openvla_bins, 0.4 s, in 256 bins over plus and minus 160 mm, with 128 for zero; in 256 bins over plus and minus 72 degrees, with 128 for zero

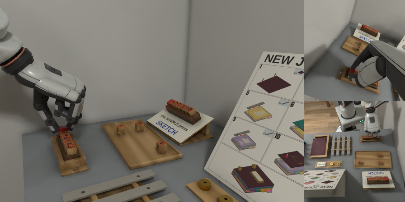R -235 64 622, -12 88 47, 90 -10 42, 5, tips 21 47 176, 22 83 178, 9 64 89, -15 61 79, -31 59 72. Base. Camera 295, 2 -96 -27

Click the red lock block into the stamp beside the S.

129 132 131 128 128 128 0 129 128 128 128 129 129 128 128 128 128 128 128 128 128 128 128 128 128
